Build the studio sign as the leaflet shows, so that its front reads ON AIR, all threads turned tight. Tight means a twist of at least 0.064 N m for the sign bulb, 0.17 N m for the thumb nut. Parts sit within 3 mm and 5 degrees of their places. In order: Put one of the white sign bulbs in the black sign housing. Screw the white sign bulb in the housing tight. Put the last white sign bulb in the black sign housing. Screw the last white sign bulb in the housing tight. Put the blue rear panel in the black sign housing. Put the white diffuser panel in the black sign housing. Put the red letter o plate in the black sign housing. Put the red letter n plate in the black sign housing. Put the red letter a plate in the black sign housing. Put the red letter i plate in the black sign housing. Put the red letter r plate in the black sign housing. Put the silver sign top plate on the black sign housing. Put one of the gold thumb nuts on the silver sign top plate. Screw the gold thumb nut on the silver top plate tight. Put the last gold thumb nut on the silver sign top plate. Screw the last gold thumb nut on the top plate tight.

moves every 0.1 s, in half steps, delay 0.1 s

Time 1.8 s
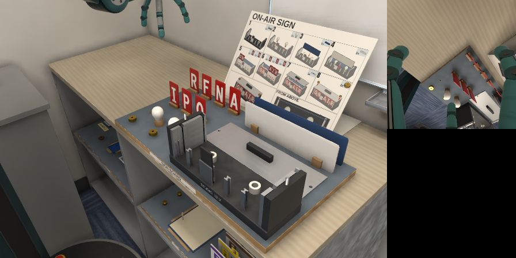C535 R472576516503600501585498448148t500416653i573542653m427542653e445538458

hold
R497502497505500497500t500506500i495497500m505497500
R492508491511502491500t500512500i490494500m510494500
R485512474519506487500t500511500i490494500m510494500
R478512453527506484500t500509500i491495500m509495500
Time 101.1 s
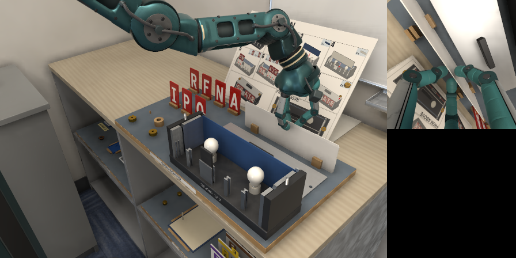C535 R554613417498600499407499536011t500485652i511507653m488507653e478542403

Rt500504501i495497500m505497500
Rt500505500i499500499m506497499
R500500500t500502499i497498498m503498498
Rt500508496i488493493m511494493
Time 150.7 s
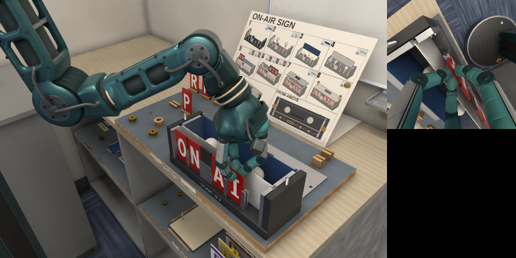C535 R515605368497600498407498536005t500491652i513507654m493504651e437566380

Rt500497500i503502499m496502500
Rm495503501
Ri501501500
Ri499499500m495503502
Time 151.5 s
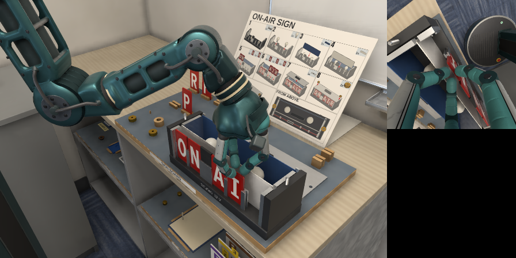C535 R515603368497600498407498536012t500488652i514508653m487508652e438566380

Rt500498500m501499500
Ri499500500
hold
R498492504501500498500t500493501i504502500m495503501
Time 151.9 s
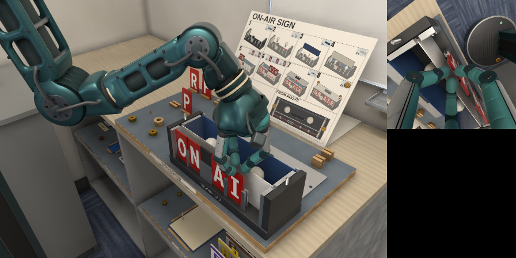C535 R515602368497600498407498536012t500486652i513508653m488507652e438566380

R497478512501500494500t500489501i508505500m491505501
R492470534499500487500m492505500
R487474560500500480500
R483480580502500475500
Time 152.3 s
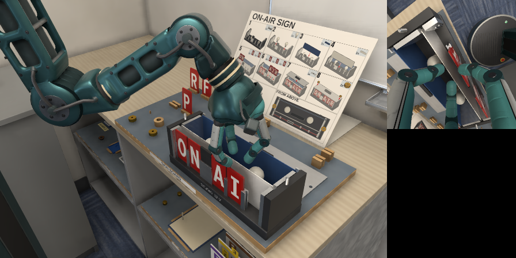C535 R514597375507600498407507536031t500476653i520512653m480512652e433567382

R480486590506500472500
R479492593509500474500
R481494594513498475500
R483496593514498478500
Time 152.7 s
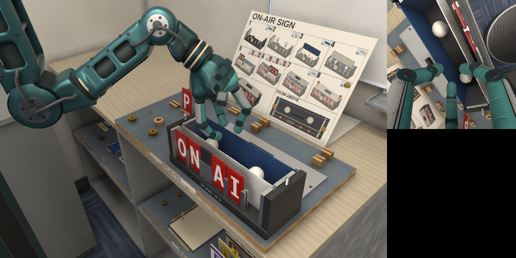C535 R510594395527596503410524536032t500476653i521512653m479512652e421568382

R484498591516498483500
R485498589516498489500
R486500581512498497500
R491500566508498501500
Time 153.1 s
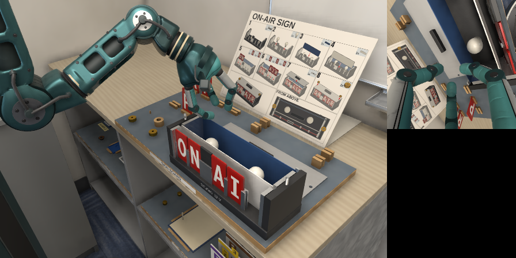C535 R507594415535593513412528538032t500476653i521512653m479512652e419568381

R494500548505500502500
R496500529504500502500
hold
hold
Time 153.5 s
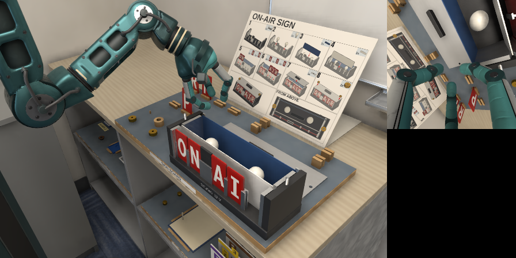C535 R506594422534593515412527538032t500476653i521512653m479512652e421568383

hold
hold
hold
R500498500
hold
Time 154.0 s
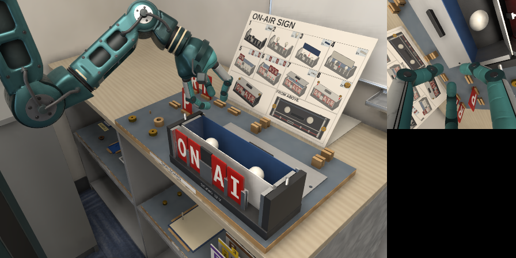C535 R506594421534593515412527538032t500476653i521512653m479512652e421568383

Re507514505
Re510526507
Re513532510
Re515534511
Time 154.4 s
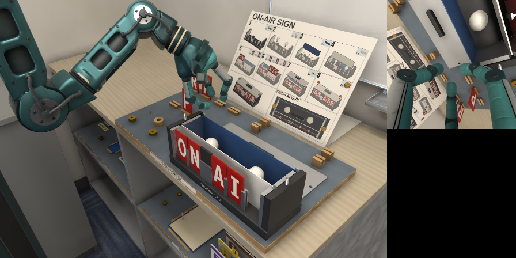C535 R506594421535593515412527538032t500476653i521512653m479512652e422571383

Re517536512
R500498500e520538515
Re521538516
Re521538516
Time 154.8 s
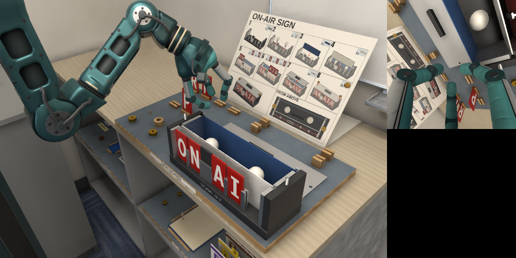C535 R506594421534593515412527538032t500476653i521512653m479512652e426581386

Re523536517
Re523534517
R500500500e521530516
Re518526514
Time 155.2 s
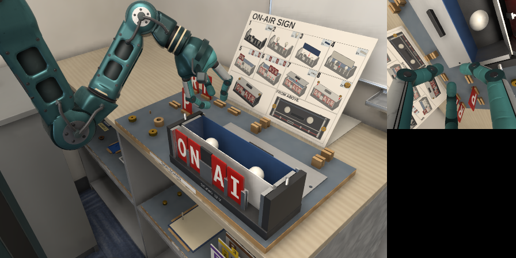C535 R506594421534593515411526538032t500476653i521512653m479512652e431588390

Re517520512
R500502500
Re507508505
hold
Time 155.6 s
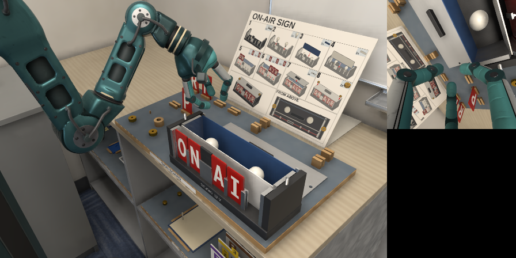C535 R506594422534593515411526538032t500476653i521512653m479512652e433591392

hold
hold
hold
R497502523504500502500
R493500547505498502500
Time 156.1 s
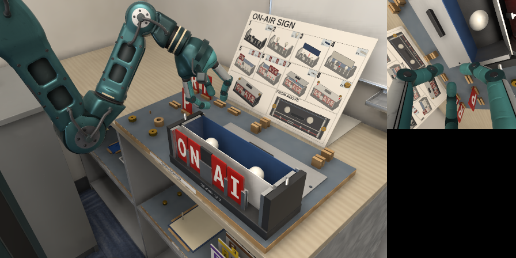C535 R506594422534593516411526538032t500476653i521512653m479512652e434592392

R489500570507498503500
R488502587509498504500
R485504598509498504500
R484504602509498504500
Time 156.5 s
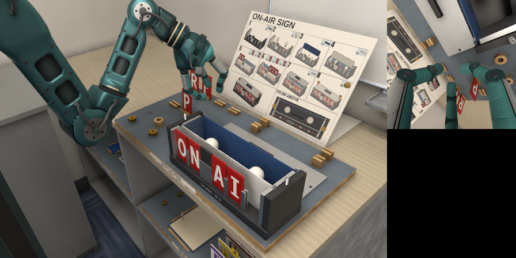C535 R504594438532592521410522539032t500476653i521512653m479512652e437590400

R484504602509498504500
R484506602509498504500
R484506602506498507500
R485506603501498512500
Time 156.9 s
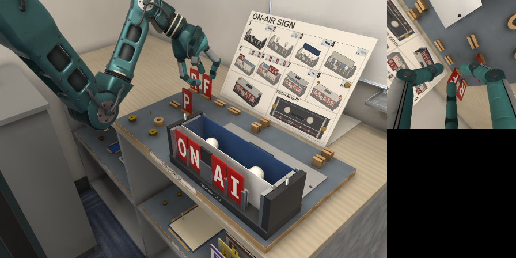C535 R501595458529592527410518539032t500476653i521512653m479512652e439587408

R487508604493498516500
R487510605487498520500
R487512604482500521500
R489514600480500520500
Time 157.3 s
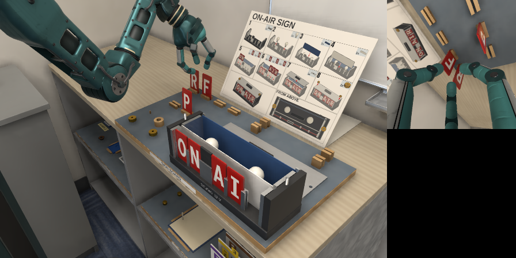C535 R498597481518596522408509537032t500476653i521512653m479512652e444578425

R489516585479500517500
R489516570483500514500
R493518556484500512500
R495520541487500510500
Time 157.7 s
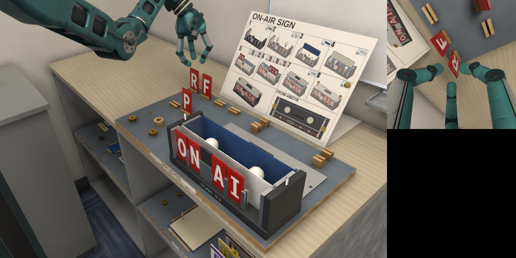C535 R495601501504600506407502537032t500476653i521512653m479512652e450555447

R498520525490500507500
R498514510
hold
hold
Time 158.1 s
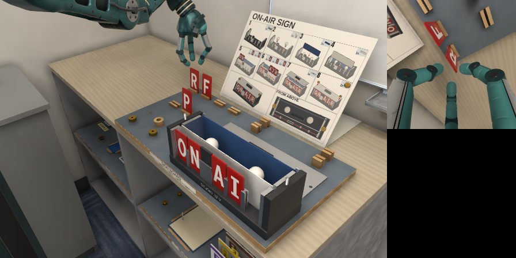C535 R494604506500600500407500537032t500476653i521512653m479512652e451547451

hold
hold
R504518502t500502500i499499500m501500500
R504534502t500506500i495497500m504498500
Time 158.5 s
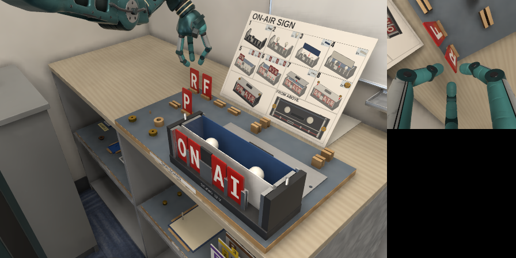C535 R494604505500600501407500537032t500476653i521512653m479512652e451547451

R504536500
R503530499t500506500i495497500m504498500
R502516501500500500500t500506500i495497500m504498500
Rt500506500i495497500m504498500
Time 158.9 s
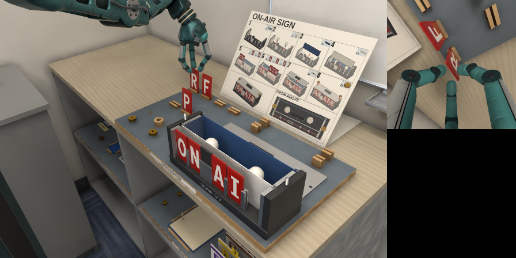C535 R495612505500600500407500537021t500482653i516509653m483510652e452544452

Rt500506500i495497500m504498500
Rt500506499i495497499m504497500
Rt500506499i495497499m504497500
Rt500501500i499499500m504497500
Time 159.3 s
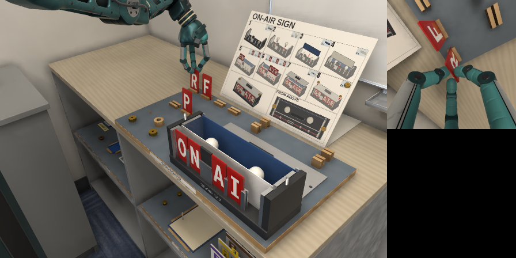C535 R495612506500600500407500537009t500489653i511507653m487507653e452544452

Rm505497500
Rm505497500
Rm505497500
Rt500502499i497498499m502499499
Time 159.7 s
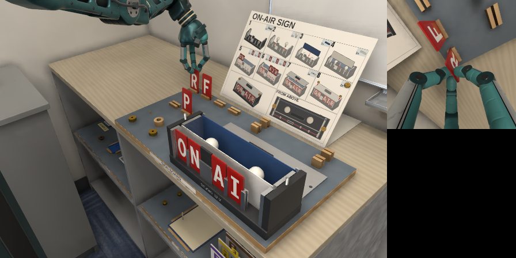C535 R495611506500600500407500537006t500489653i512507653m491505653e452544452

Rt500510495i487493493m511494493
Rt500517490i478487485m520489485
Rt500521487i472484479m526485479
R500500500m524486480
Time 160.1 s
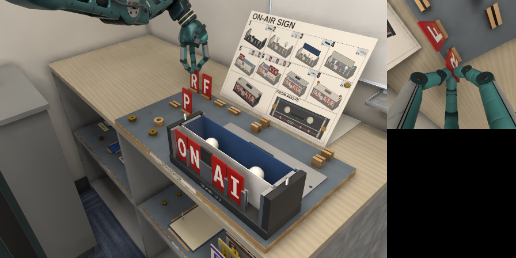C535 R495612506500600500407500537000t500493651i510506653m494503652e452544452

R500498500
R500482500501500498500
R499462497502500496500
R494446493506500492500
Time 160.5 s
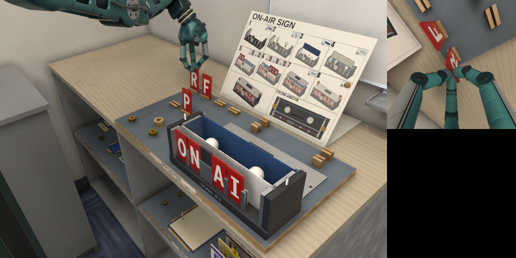C535 R495608506501600501407501537000t500493651i510506652m495503651e451547451

R489440486509500489500
R487430481513500486500
R487418470514500482500
R489414456515500480500
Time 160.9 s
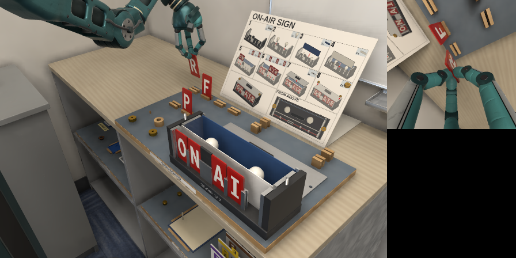C535 R493592502512599510407508537000t500494651i510506652m495503651e446559445

R493420440515500480500
R499430428514500482500
R502446416512500483500
R505458408511500485500
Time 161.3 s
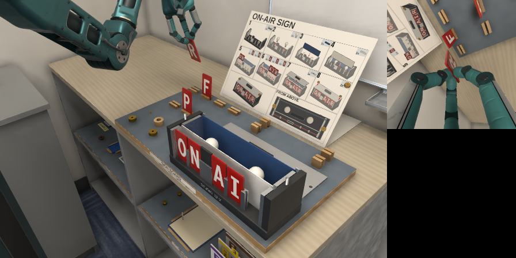C535 R492577487526594521409516538000t500494651i510506652m495503651e443570436

R508470403507500488500
R511478404507500490500
R514484412
R514488428
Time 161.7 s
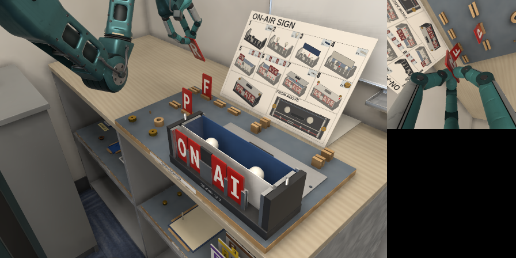C535 R494572467532591526410520539000t500494651i510506652m495503651e443578426

R512494448
R507496468
R505498485
hold
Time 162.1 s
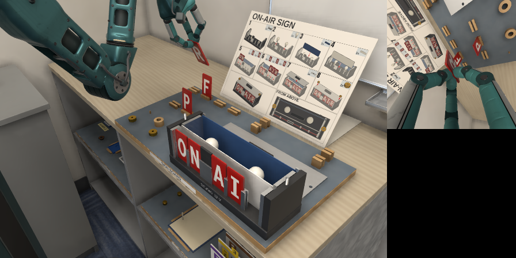C535 R496571459532591526410520539000t500494651i510506652m495503651e444579423

hold
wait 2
Re496496494
R500502500e492492488
Re489490484
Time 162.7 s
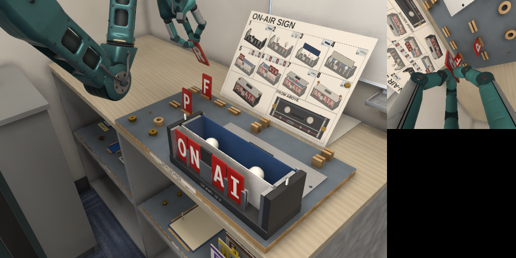C535 R496570459532591526410520539000t500494651i510506652m495503651e444578422

Re488488482
Re487484479
Re486480477
Re485478474
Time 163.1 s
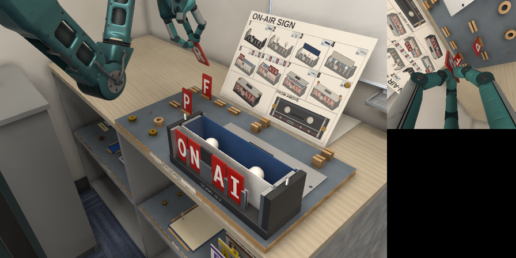C535 R496571459532591526410521539000t500494651i510506652m495503651e441575417

Re483476473
Re483474473
Re485472474
Re484472476
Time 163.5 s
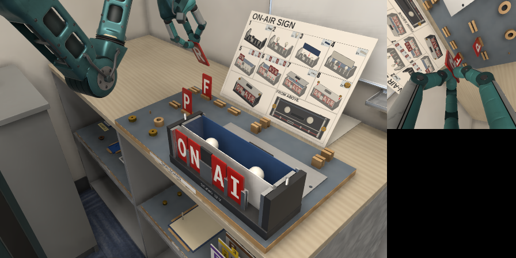C535 R496571459532591526410520539000t500494651i510506652m495503651e438569412

Re486470477
Re486470477
Re487470479
R500498500e489474484
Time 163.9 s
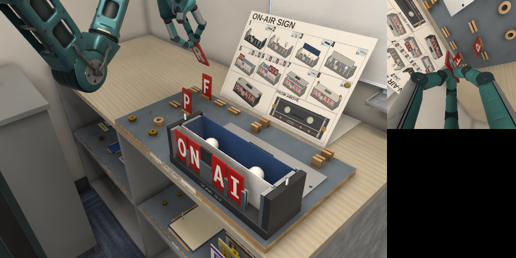C535 R496571459532591526410520539000t500494651i510506652m495503651e435563407

Re492478488
Re495484491
hold
Re497492497
